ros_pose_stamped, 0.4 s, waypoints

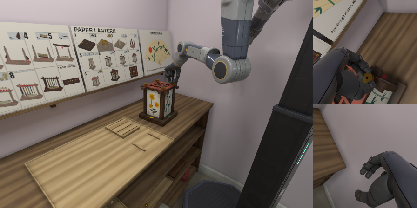R 303 -199 328, 0 0 -100, 83 -56 0, 34, tips 15 23 125, 24 71 126, 6 71 125, -10 40 67, -21 39 60. L 456 113 231, 0 0 -100, -99 13 0, 15, tips 20 -31 124, 24 -62 125, 5 -60 125, -10 -42 56, -22 -42 51. Base. Camera -256 693 498, 76 -49 -41, -53 -85 3
right_pose: {position: {x: 0.3029, y: -0.1986, z: 0.3276}, orientation: {x: 0.883, y: 0.469, z: 0.000, w: 0.001}}
right_gripper: {position: 0.0337}
right_thumb: {thumb_x: 0.0149, thumb_y: 0.0226, thumb_z: 0.1246}
right_index: {index_x: 0.0238, index_y: 0.0713, index_z: 0.1255}
right_middle: {middle_x: 0.0063, middle_y: 0.0712, middle_z: 0.1251}
right_ring: {ring_x: -0.0098, ring_y: 0.0402, ring_z: 0.0666}
right_little: {little_x: -0.0212, little_y: 0.0392, little_z: 0.0599}
left_pose: {position: {x: 0.4560, y: 0.1134, z: 0.2306}, orientation: {x: -0.659, y: 0.752, z: -0.001, w: 0.001}}
left_gripper: {position: 0.0147}
left_thumb: {thumb_x: 0.0202, thumb_y: -0.0314, thumb_z: 0.1241}
left_index: {index_x: 0.0240, index_y: -0.0623, index_z: 0.1250}
left_middle: {middle_x: 0.0051, middle_y: -0.0598, middle_z: 0.1246}
left_ring: {ring_x: -0.0101, ring_y: -0.0419, ring_z: 0.0564}
left_little: {little_x: -0.0219, little_y: -0.0417, little_z: 0.0513}
base: {forward: 0.0000, left: 0.0000, turn_left: 0.000}

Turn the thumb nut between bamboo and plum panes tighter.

right_pose: {position: {x: 0.3031, y: -0.1987, z: 0.3275}, orientation: {x: 0.883, y: 0.469, z: 0.000, w: 0.002}}
right_gripper: {position: 0.0338}
right_thumb: {thumb_x: 0.0150, thumb_y: 0.0228, thumb_z: 0.1246}
right_index: {index_x: 0.0237, index_y: 0.0709, index_z: 0.1255}
right_middle: {middle_x: 0.0063, middle_y: 0.0707, middle_z: 0.1250}
right_ring: {ring_x: -0.0099, ring_y: 0.0411, ring_z: 0.0661}
right_little: {little_x: -0.0213, little_y: 0.0391, little_z: 0.0597}
left_pose: {position: {x: 0.4561, y: 0.1135, z: 0.2307}, orientation: {x: -0.712, y: 0.702, z: -0.001, w: 0.000}}
left_gripper: {position: 0.0217}
left_thumb: {thumb_x: 0.0205, thumb_y: -0.0276, thumb_z: 0.1245}
left_index: {index_x: 0.0243, index_y: -0.0668, index_z: 0.1253}
left_middle: {middle_x: 0.0045, middle_y: -0.0640, middle_z: 0.1250}
left_ring: {ring_x: -0.0104, ring_y: -0.0416, ring_z: 0.0567}
left_little: {little_x: -0.0218, little_y: -0.0406, little_z: 0.0518}
